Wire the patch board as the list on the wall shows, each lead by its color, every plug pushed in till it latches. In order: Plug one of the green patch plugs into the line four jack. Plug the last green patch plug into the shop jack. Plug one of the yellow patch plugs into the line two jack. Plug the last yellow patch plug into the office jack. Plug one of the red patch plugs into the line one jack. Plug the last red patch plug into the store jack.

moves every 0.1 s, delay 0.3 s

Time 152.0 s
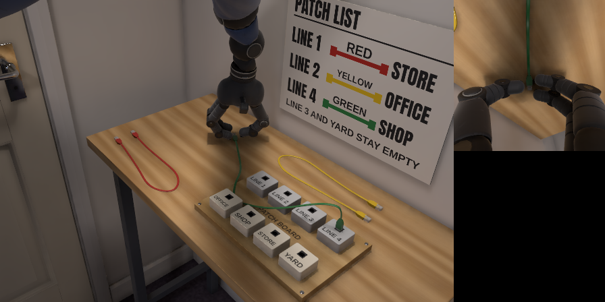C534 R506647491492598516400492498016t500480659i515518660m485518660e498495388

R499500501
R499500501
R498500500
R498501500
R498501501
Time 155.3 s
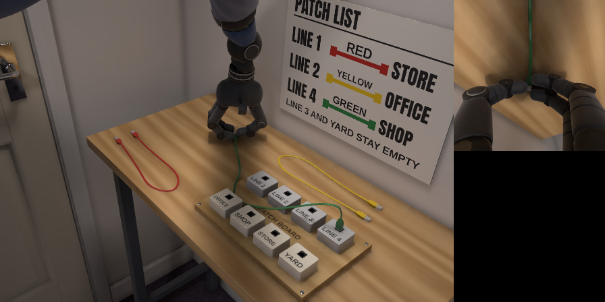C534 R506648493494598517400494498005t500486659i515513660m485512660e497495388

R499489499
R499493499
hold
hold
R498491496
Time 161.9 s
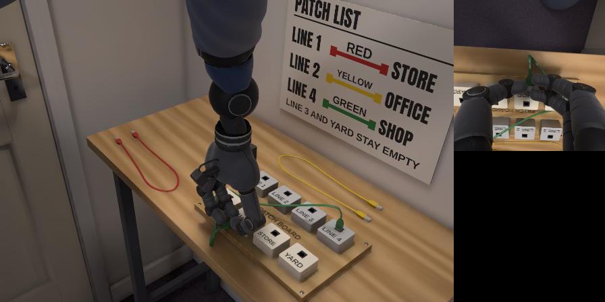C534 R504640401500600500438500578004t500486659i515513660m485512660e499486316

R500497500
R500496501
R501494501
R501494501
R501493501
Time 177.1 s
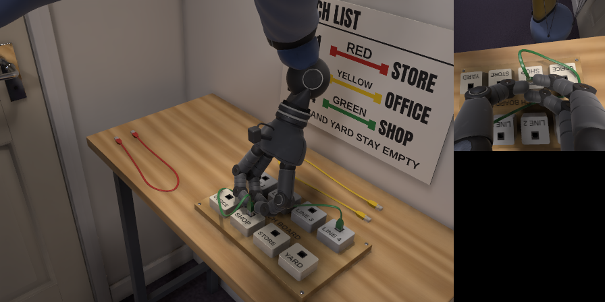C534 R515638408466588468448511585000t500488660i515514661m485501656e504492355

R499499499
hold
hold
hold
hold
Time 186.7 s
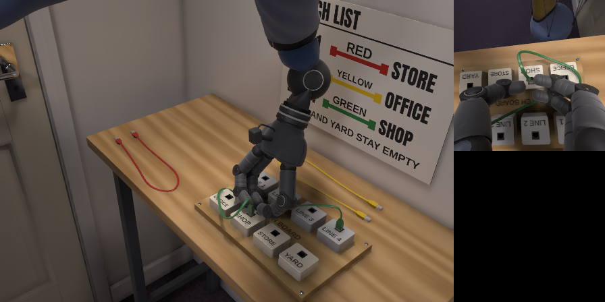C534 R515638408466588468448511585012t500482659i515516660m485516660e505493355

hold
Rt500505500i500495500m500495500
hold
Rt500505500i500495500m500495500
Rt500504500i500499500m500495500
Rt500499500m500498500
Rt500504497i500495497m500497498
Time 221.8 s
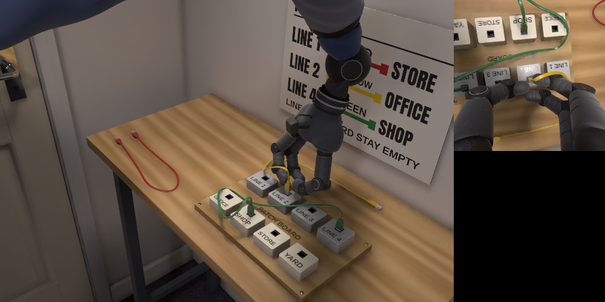C534 R534635424472596494453492588000t500489659i515515663m485501656e507498344

hold
hold
hold
hold
hold
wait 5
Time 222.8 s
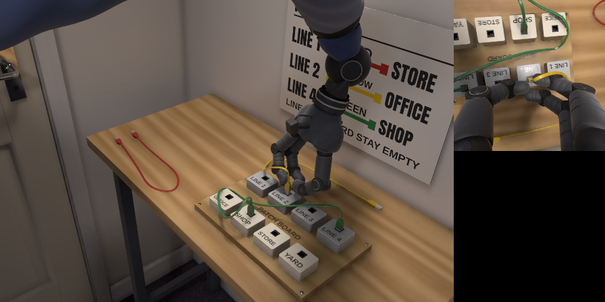C534 R535635424472596494453492588000t500489659i515515663m485501656e507498344

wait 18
R498499499
R498500499
hold
R499500499
R498500499
R498500500
R499500500
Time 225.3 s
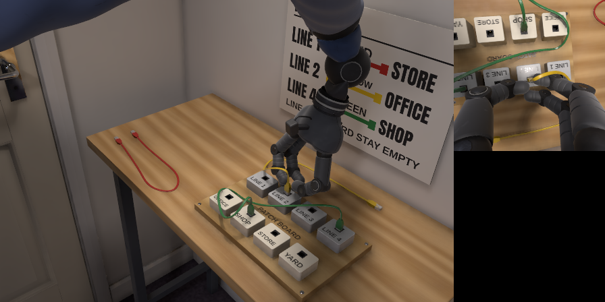C534 R534636424472596494453492588000t500489659i515515663m485501656e508498344

R498501499
R498501499
hold
R498501499
hold
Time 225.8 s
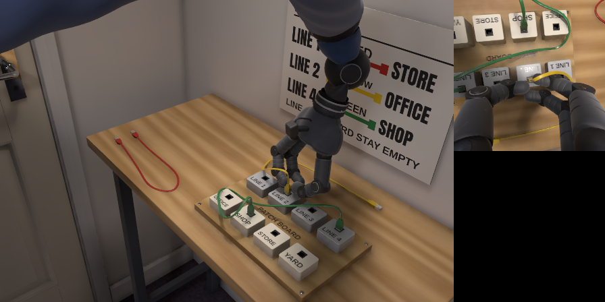C534 R534637424472596494453492588000t500489659i515515663m485501656e508499344

R499498499
hold
hold
hold
hold
hold
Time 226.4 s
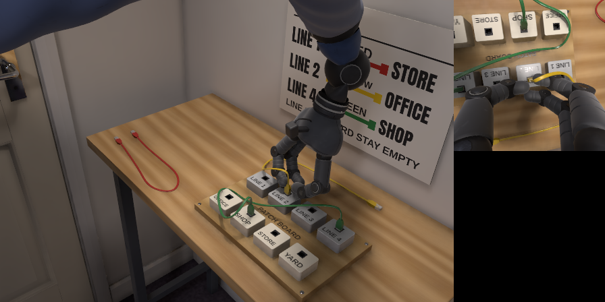C534 R535637424472596494453492588000t500489659i515515663m485501656e508499344

R498498499
R498497499
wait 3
Rt500507496i500489495m500498499
Rt500500499i500499500m500499500
Rt500498500i500501500m500502500
R498497499t500497500i500503500m500503500
Rt500496500i500504500m500505500
Rt500493500i500507499m500512502
Rt500487500i500512498m500517503
Ri500508498m500518503
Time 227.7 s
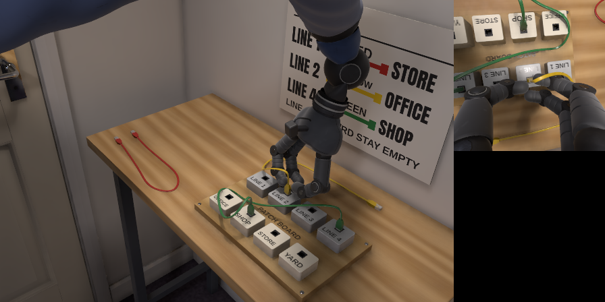C534 R534637424472596494453492588001t500486659i515516663m485503656e508499344

Rt500493499i500504498
Rm500507501
Rm500503501
hold
hold
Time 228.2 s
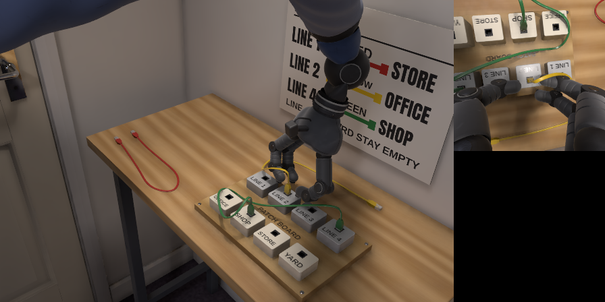C534 R534637424472596494453492588029t500473659i515526660m485523659e508499344

R499498499
R500497500
R501496501500500499500
R502495502501500496500
R504494504501500494500
R506492506502500492500
R508490507503500490500
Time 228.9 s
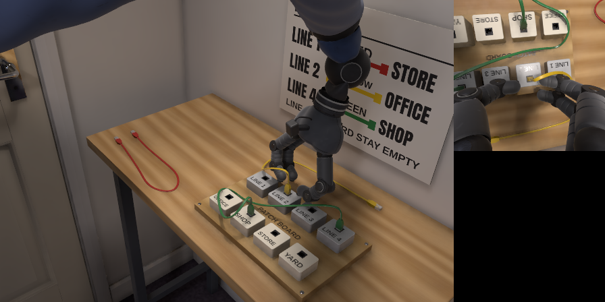C534 R535636425473596494453492588031t500473658i515526660m485525660e507498344

R511486505503499491500
R516481501502498494500
R523483497504495496500
R533490495507491494500
R538500493509488493500
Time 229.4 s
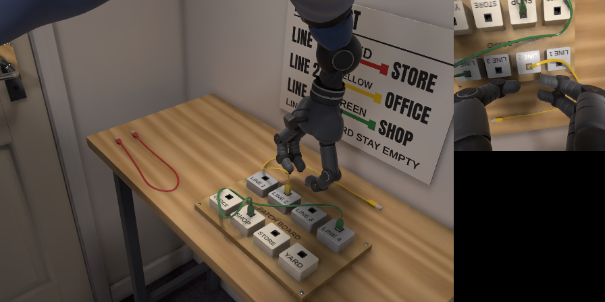C534 R541631428487599497451496587031t500473658i515526660m485525660e506494341

R538509494511486492500
R537516495512487492500e507519482
R535520497511488493500
R531521500509490495500
R522521505507493497500
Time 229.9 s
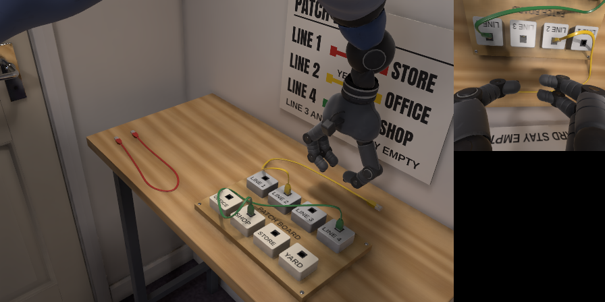C534 R561631426498599511434490575031t500473658i515526660m485525660e506497331

R513518507504497497500
R506513507
R501506505
R499502501
hold
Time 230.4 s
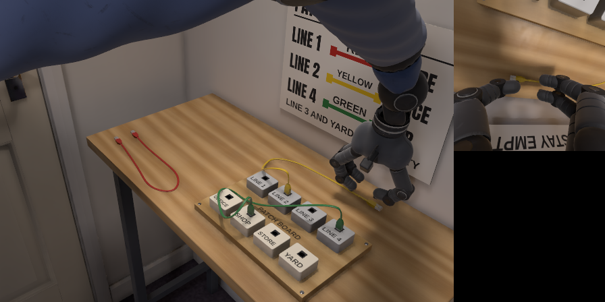C534 R574642428502597523424486564031t500473658i515526660m485525660e510507330

hold
R499499500
R500500502500499500500
R500501503
R500501503
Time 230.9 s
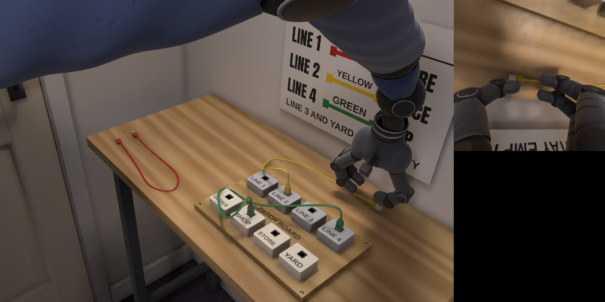C534 R575644429502597523424487564031t500473658i515526660m485525660e510508331

R501500504
R501500503
R500501503
R500501503
R501501503
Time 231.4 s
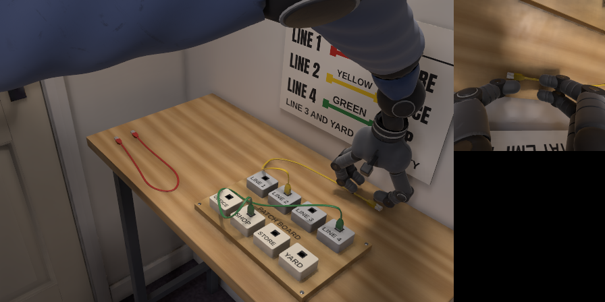C534 R576645431502597523424487563031t500473658i515526660m485525660e511510333

R501501503
R500501502
R499500500
R498500500
R498501499
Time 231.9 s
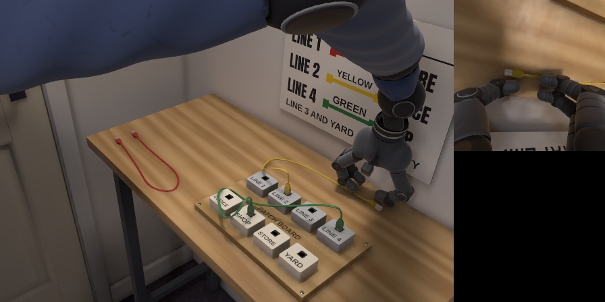C534 R577647434502597523424487563031t500473658i515526660m485525660e512512335

R499501499
R499500499
R498500499
R498501499t500500501
R499498499
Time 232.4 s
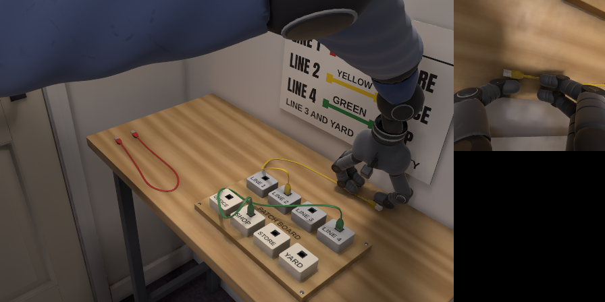C534 R577648434502597523424487563030t500473658i515526660m485525660e512513335

hold
R498498499
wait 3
R497497498
R496497497
R495497496
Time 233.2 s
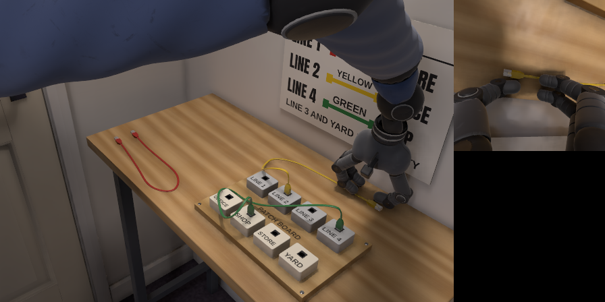C534 R577648434502597523424487563030t500473658i515526660m485525660e512513335

R493497495
R491497494
R490497494
R491498493
R491498493
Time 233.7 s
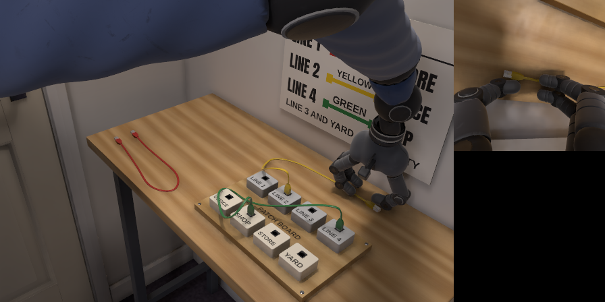C534 R574648432502597523424487563030t500473659i515526660m485525660e512512333

R492498494
R493498495
R495498496
R497497497
R498495499
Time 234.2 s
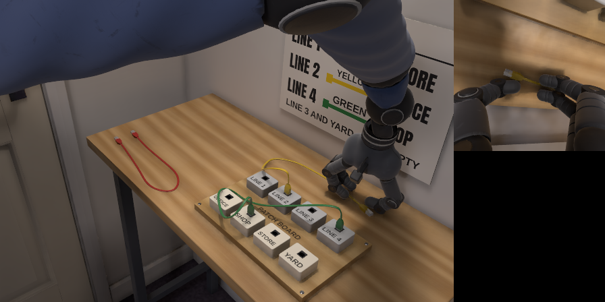C534 R571648429502597523424487563030t500473659i515526660m485525660e511510329

R499492500
R499489500
R499487499
R499490499
hold
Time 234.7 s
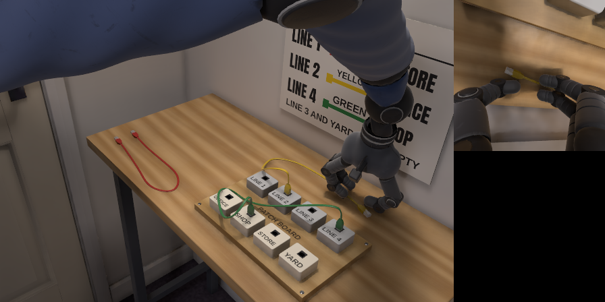C534 R571645429502597523424487563030t500473659i515526660m485525660e510508329

hold
hold
R496496496t500504500i500496500m500496500
R493493492500501500500t500505500i500495500m500495500
R493493492500508500500i500495500m500495500
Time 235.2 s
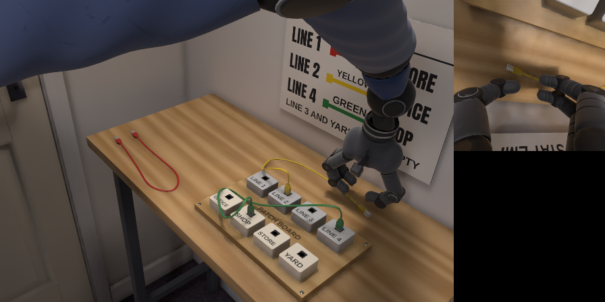C534 R571644429502597523424487563030t500473659i515526660m485525660e510507329

R495494495500516500500t500503500i500495500m500496500
R496496497500522500500t500499500i500500501m500499500
R497497498499525499500t500502498i500498499m500497499
R496498498499526499500t500502500i500499500m500499500
R497497498499526500500t500503499i500497499m500497499
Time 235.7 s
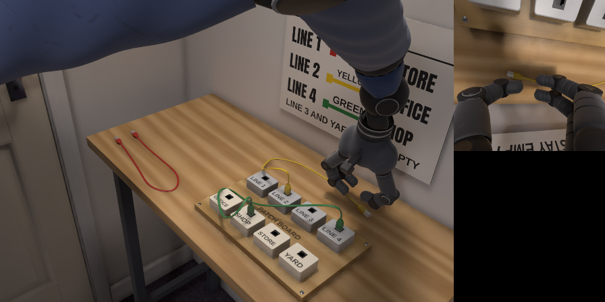C534 R569641426507597522439486578019t500478659i515520660m485519660e509506324

R497497498499526500500t500501500i500499500m500500501
R498497499499526500500e505515506
R498498499499527500500t500500501
R498498498499527500500
R498498498499526500500
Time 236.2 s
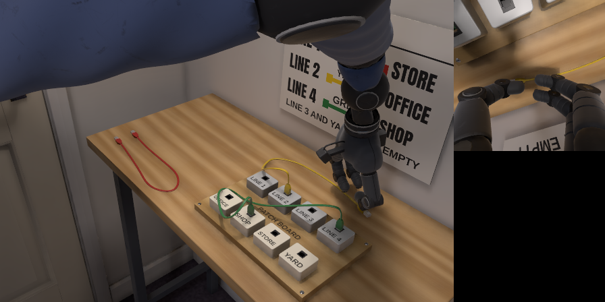C534 R568641425516598515485488598016t500480658i515518660m485518660e510510323

R498497498498526500500e506520510
R498498498498526500500
R499498498499526500500
R500498498499527500500
R500497497499527500500e504513517
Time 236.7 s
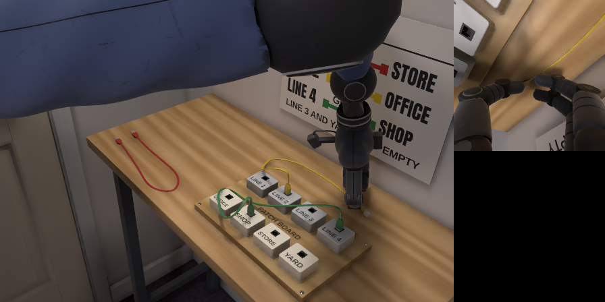C534 R568641424520598503535490593016t500480659i515518660m485518660e513518326

R500499497499526500500e501498522
R500498498500526500500e498482528
R500498498500526500500e495472533
R500498499500526500500
R501498498500524501500e499496523
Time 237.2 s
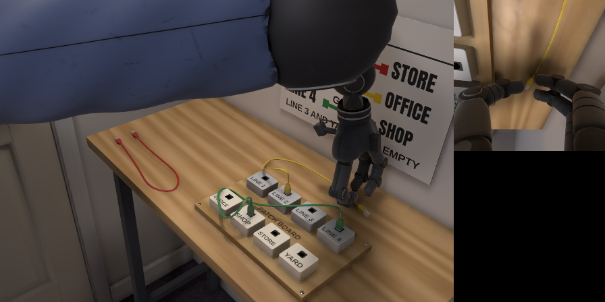C534 R568641423518598493577491563016t500480659i515518660m485518660e514520335

R502500497500521501500
R504503495500513500500
R504507493500505500500
R503504495
hold
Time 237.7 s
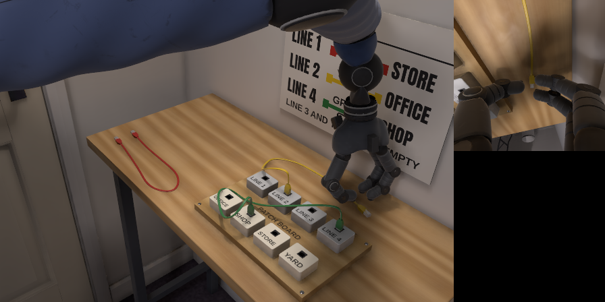C534 R570643423512598486596492528016t500480659i515518660m485518660e513515345

hold
hold
R498498498
hold
hold
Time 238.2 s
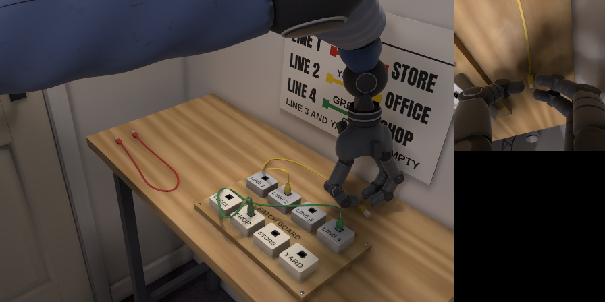C534 R571644422512598486596492528016t500480659i515518660m485518660e513516345

R500500499
R500501499
R500502499
R500502499
R500501498
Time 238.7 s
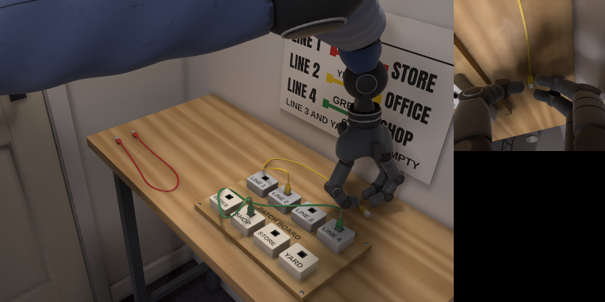C534 R571645422512598486596492528016t500480659i515518660m485518660e513516345

R500501498
R500501497
R499501497
R499501497
R500501497
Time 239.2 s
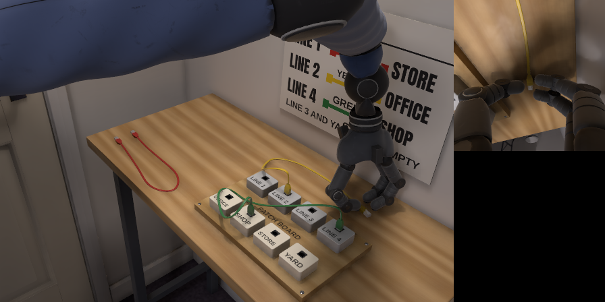C534 R572647421512598486596492528016t500480659i515518660m485518660e513517345

R500501497
R500500497
R499500497
R499500497
R499500497
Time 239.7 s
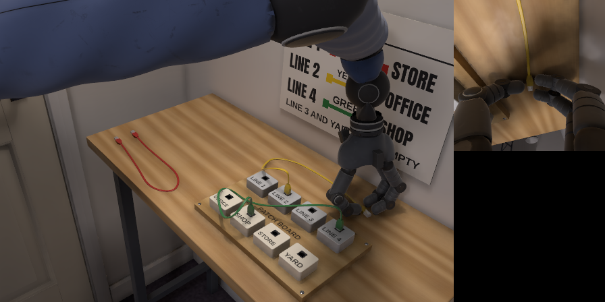C534 R572649420512598486596492528016t500480659i515518660m485518660e514518345

R499498499
hold
R498498499
hold
Ri500500501
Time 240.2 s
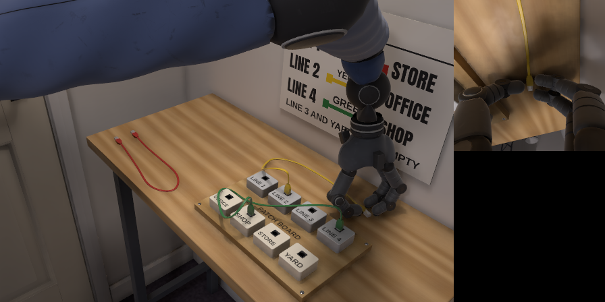C534 R572649420512598486596492528016t500480659i515518659m485518660e514519345

hold
Rt500505500i500496501m500494500
R498499500
Rt500505500i500495500
Rt500504500i500495500m500494499
Rt500503500m500494500
Rt500499499i500500501m500499499
Rt500502498i500499499m500497498
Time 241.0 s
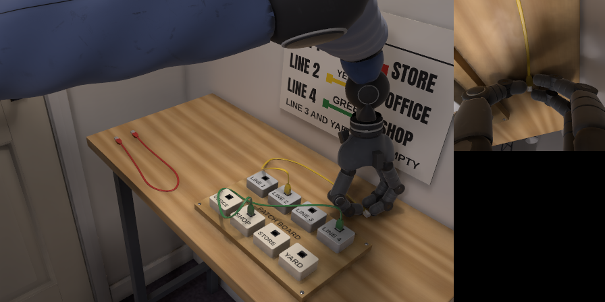C534 R572649421512598486596492528006t500485659i515514660m485513661e514519345

Rt500503497i500498498m500497497
R499498499t500502498i500499499m500498498
Rt500503499i500498500
Rm500497499
R498497499i500497500m500497499
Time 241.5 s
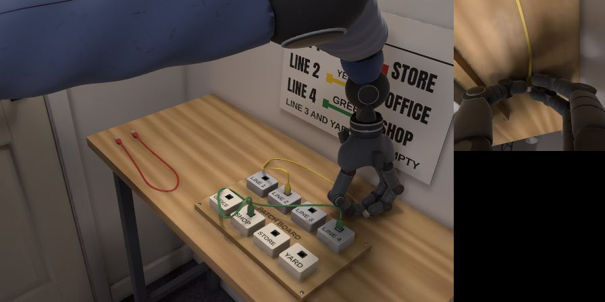C534 R572649421512598486596492528005t500485658i515513659m485512660e514519345

R498496498t500504498i500497499m500496498
Rt500505498i500496499
R499496499i500496498m500496498
R499495499
R498494499
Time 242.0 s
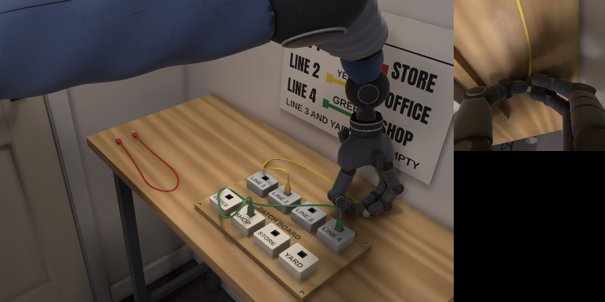C534 R572648421512598486596492528005t500485659i515513660m485511660e514518344

R498494499
R499493499
R499491499
R498490499
R498489499
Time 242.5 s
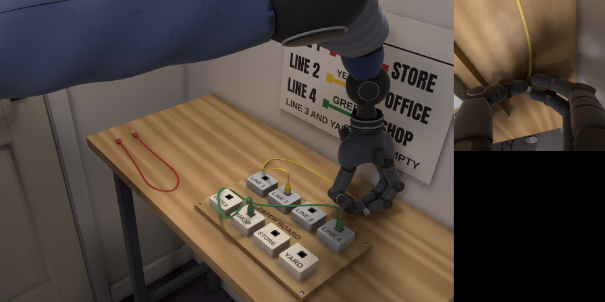C534 R572647421512598486596492528004t500486659i515513660m485511661e513518344

R499490498
hold
R498497499
hold
hold
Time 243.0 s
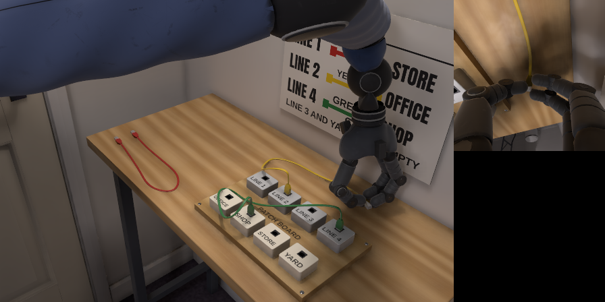C534 R572643420512598486596492528004t500486659i515513660m485511661e513516343

hold
R495492501
R490486504500499500500
R486479507501496500500e495481507
R483475508501492501500e493474506
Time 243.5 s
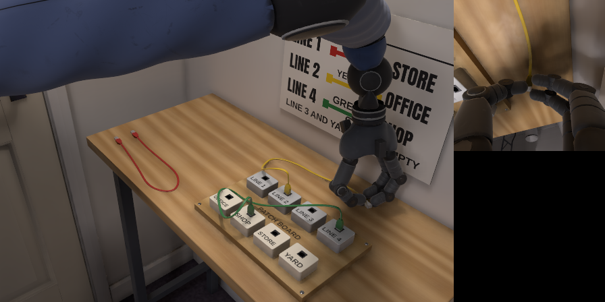C534 R572642421512598486596492528004t500486659i515513660m485511661e513516343

R478473510501486501500e494479501
R475476512501481502500
R475480513501478502500i500495497
R475484513501477502500t500505497m500495498
R475488513501476503500t500506497
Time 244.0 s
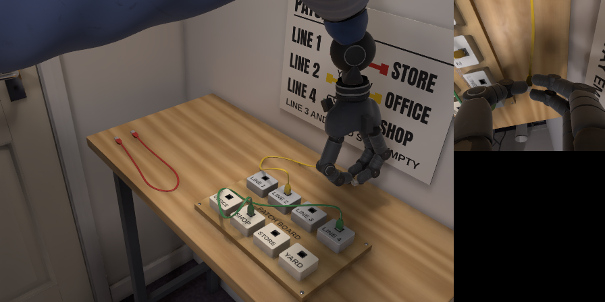C534 R560629427514599491586493551004t500486659i515513660m485511661e510504341

R476490514501476503500
R476491513501476503500
R476492512501476503500
R477494511500476503500
R477495511500476503500
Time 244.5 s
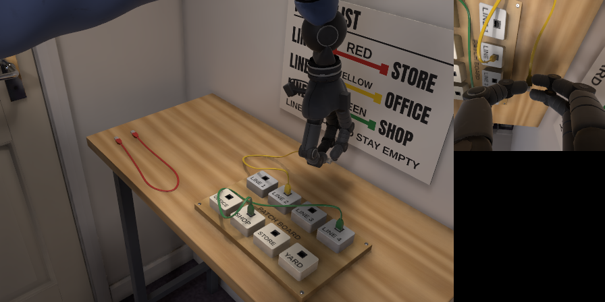C534 R549624435513599498558494581004t500486659i515513660m485511661e508499339

R476495510500476503500e500500503
R475494509500476503500e500500502
R474495507500476503500
R474496504500476502500
R472498501499476502500
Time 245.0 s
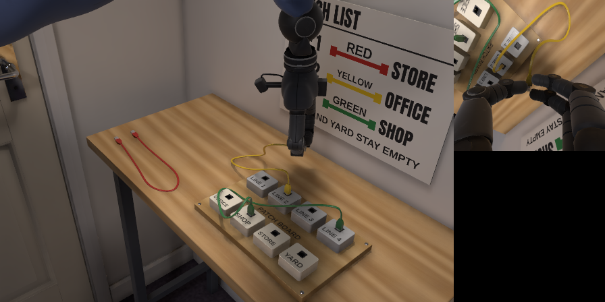C534 R534622441507600502511497599004t500486659i515513660m485511661e506495340

R471498498499477503500
R471499494499477503500
R471501490499477502500
R471504487498478502500
R472508486498479502500
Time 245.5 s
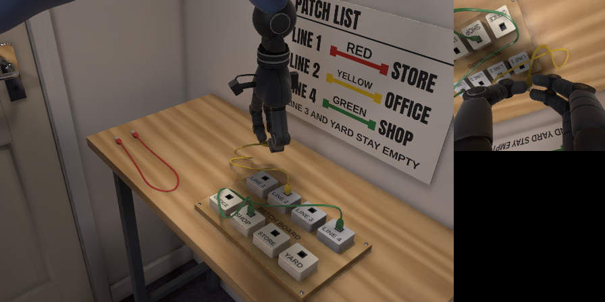C534 R519622441503600503466499594004t500486659i515513660m485511661e504491339

R479516485499483501500
R487522483499487501500e504509498
R494522485499493501500e505510498
R499518489
R500513492
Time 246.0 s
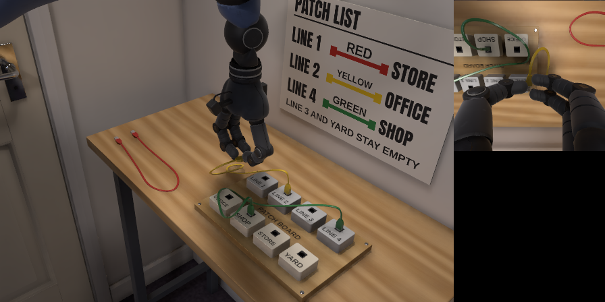C534 R509629434501600500438500579004t500486659i515513660m485511661e504491337

R500509494
R499503496
R499499498
hold
hold
